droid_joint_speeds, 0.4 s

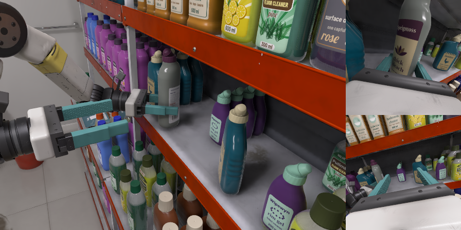R joints -21 7 48 138 58 -71 137, 459 175 186, 96 26 1, 26 -96 0, 88. L joints 29 23 -21 114 109 75 36, 643 418 72, 95 -31 -3, -31 -95 0, 64. Camera 467 -283 431, 21 85 -48, 97 -23 2

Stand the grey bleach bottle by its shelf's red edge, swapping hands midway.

[0.00, 0.00, 0.00, 0.00, 0.00, 0.00, 0.00, 0.20, 0.01, 0.02, 0.00, 0.00, 0.01, 0.01, -0.02, 0.50]
